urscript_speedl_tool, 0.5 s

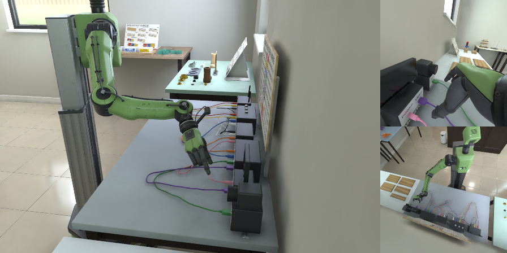R 62 533 871, 45 86 -23, -14 -19 -97, 55, tips 15 0 125, 15 96 126, 7 44 73, -10 40 66. Base. Camera 663, 0 41 91, 100 0 0

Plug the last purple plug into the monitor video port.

speedl(in_tool([-0.070, -0.054, -0.191, -0.34, -0.02, 0.02]), a=5)
rq_move(64)
set_thumb([0.000, -0.014, -0.005])
set_index([0.000, 0.003, -0.001])
set_middle([-0.002, -0.001, 0.001])
set_ring([0.000, 0.000, 0.000])
set_base([0.000, 0.000, 0.000])
